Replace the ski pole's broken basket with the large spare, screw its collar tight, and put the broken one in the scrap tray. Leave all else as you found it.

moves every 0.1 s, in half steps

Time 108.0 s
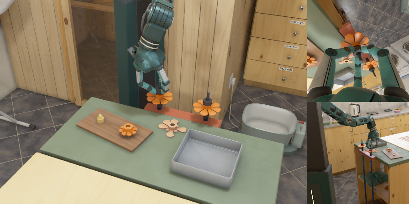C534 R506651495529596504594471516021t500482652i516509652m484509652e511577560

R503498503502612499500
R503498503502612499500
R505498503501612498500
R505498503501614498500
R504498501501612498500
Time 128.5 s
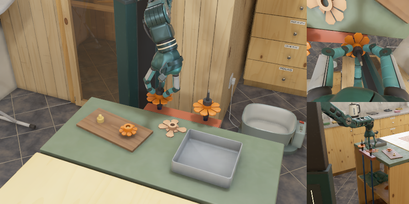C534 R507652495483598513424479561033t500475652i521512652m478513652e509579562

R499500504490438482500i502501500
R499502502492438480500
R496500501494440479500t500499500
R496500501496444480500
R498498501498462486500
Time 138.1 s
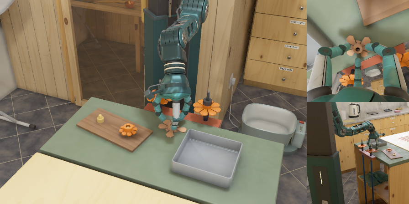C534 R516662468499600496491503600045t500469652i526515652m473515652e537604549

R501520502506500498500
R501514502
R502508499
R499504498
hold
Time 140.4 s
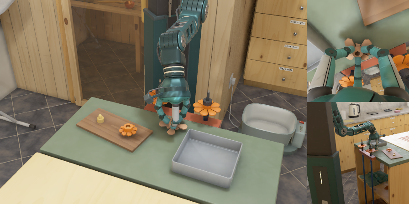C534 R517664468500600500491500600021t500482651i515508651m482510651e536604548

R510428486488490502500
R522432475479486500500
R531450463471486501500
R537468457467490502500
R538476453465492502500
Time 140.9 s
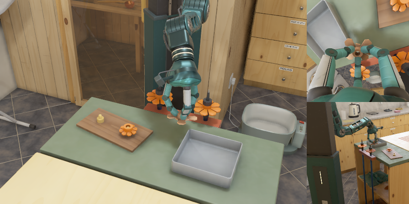C534 R523649459499597478481522596021t500482652i515508651m482510651e538605551

R538478453463492503500
R538480453463492503500
R538478455461492503500
R538480455462492505500
R538480453464494505500
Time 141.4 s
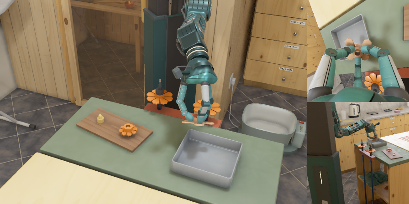C534 R533643446498585447473550582021t500482652i515508651m482510651e541606556

R538480453464494505500
R532482461468494504500
R523488472476496503500
R515490481484498503500
R507494489
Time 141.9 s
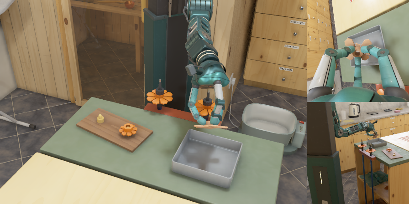C534 R539639437498572430468565569021t500482652i515508651m482510651e542606555

R505496494496498501500
hold
hold
R502500499498500501500
hold
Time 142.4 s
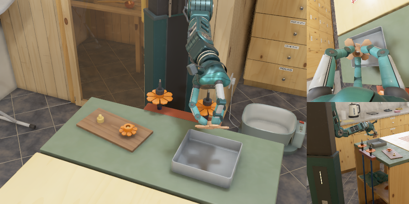C534 R540639437498571429468566567021t500482652i515508651m482510651e542606555

hold
Rt500522488i476486484m527486483
R499502498506500498500m527486483
R500508494516500499500m527486483
R498512488527500498500m527486483
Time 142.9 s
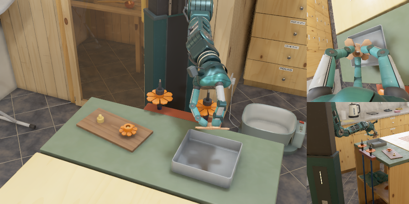C534 R540640436498575434468562572021t500482651i515509651m482510651e542605553

R500520485534500500500m527486483
R497524484537500499500m527486483
R500524485539500498500m527486483
R498526486541500498500m527486483
R500530487542500500500t500522487m527486483
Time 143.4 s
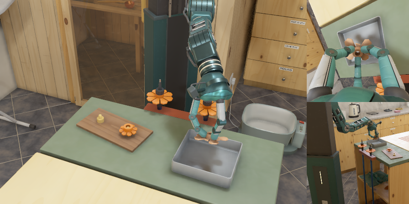C534 R540647433500593463468535588021t500482651i515509651m482510651e541601538

R500534487540500500500m527486483
R500540487539500498500m527486483
R499546490537500499500m527486483
R500550492535500500500m527487483
R499546496525500501500m527487483
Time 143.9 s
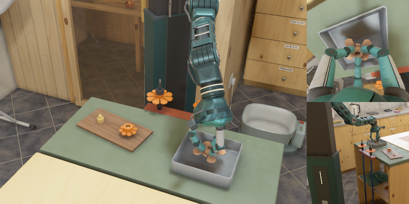C534 R540658432500600493469506595021t500482651i515509651m482511651e539588517

R500540500515500500500m528487483
R501532504m528487483
R501520502m528487483
R500512500m528487483
R500508500i477486485m528487483
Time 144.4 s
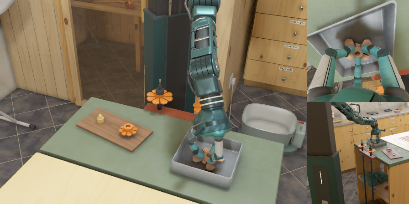C534 R539665432500600500469500595021t500482651i515509651m482511651e539582509

Rm528487483
Rm528487483
Rm528487483
Rm528487483
Rm528487483
Rt500512495i487493494m515493493
R500498500t500501500i499500500m501500500
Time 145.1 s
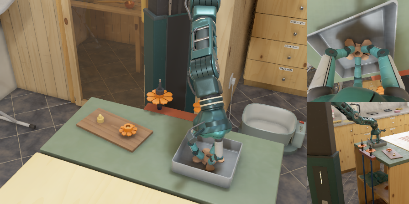C534 R540665432500600500469500595022t500482652i515509651m481511652e539581509

Rt500499500i501500500m499500500
R500496500t500499499i501501499m499501499
R500482500t500499499i501501499m499501499
R500460500500498500500t500498500i502501500m498501500
R501434502498494501500t500492501i507504501m494503501
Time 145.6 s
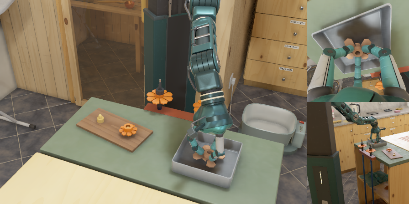C534 R540660432500600499468501595028t500479652i518510651m479512651e539584511

R500414506494494500500i507504501
R500408515485492500500m497502501
R500414527475492501500t500498500
R500430535467492502500t500499500i502501500
R501444537465494502500t500499500
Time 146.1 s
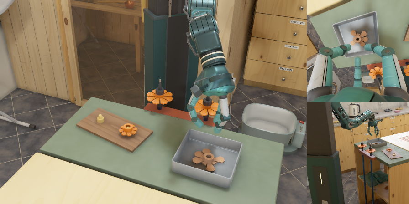C534 R540639437500598479461519590041t500471652i525514652m474515653e540595527

R501456537463494503500
R501464537463494503500
R501468537461494503500
R501470537461494503500
R500470535461494503500
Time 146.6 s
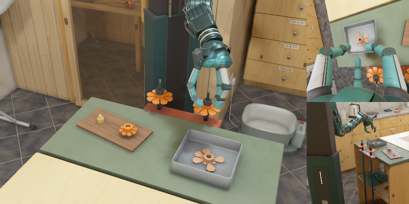C534 R540629446499586448456546577042t500471652i525515652m474515653e541605550

R500470535461496503500
R501472531466496504500
R501480525474498504500
R498488515484500501500
R498496507492500500500
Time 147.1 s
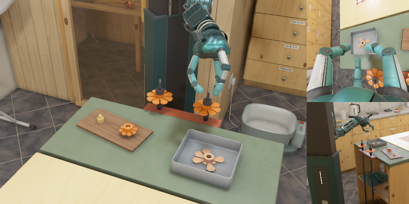C534 R540623452498571430453561564042t500471652i525515652m474515653e543607567

hold
R500500500
hold
hold
hold
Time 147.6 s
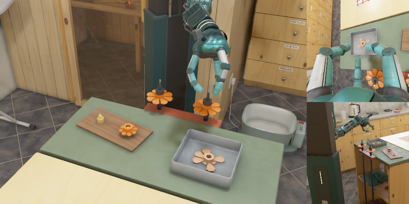C534 R540623452498571429453561563042t500471652i525515652m474515653e543607567

hold
hold
hold
hold
hold
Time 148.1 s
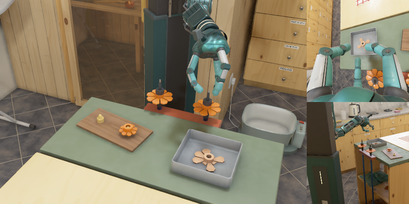C534 R540623452498571429453561563042t500471652i525515652m474515653e543607567

done
